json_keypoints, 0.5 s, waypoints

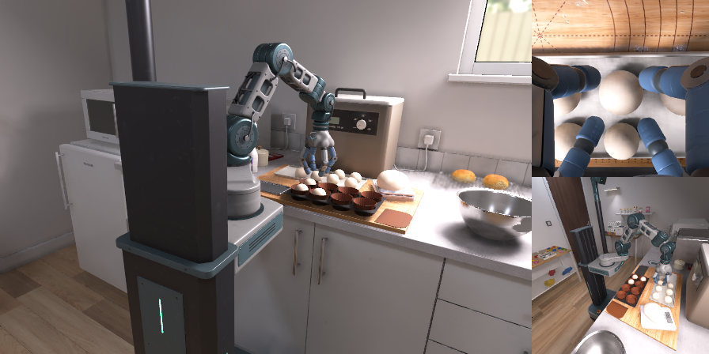R 575 -53 910, 0 0 -100, 75 66 0, 57, tips 0 -38 157, 36 0 157, 0 39 157, -36 0 158. Base. Camera -632 -446 1281, 85 43 -31, 46 -89 2
{"arm": {"points": [575.0, -52.9, 1030.3, 545.5, -78.1, 910.3, 603.7, -27.4, 910.2], "thumb": [0.0, -37.6, 157.2], "index": [36.4, 0.0, 157.5], "middle": [0.0, 38.6, 157.1], "ring": [-36.5, 0.0, 157.5]}, "base": [0.0, 0.0, 0.000]}

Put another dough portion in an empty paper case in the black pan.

{"arm": {"points": [574.5, -52.7, 1018.3, 550.8, -73.3, 898.3, 598.1, -32.2, 898.3], "thumb": [0.0, -29.8, 157.2], "index": [27.0, 0.0, 157.5], "middle": [0.0, 31.0, 157.0], "ring": [-27.0, 0.0, 157.5]}, "base": [0.3, 0.0, 0.000]}
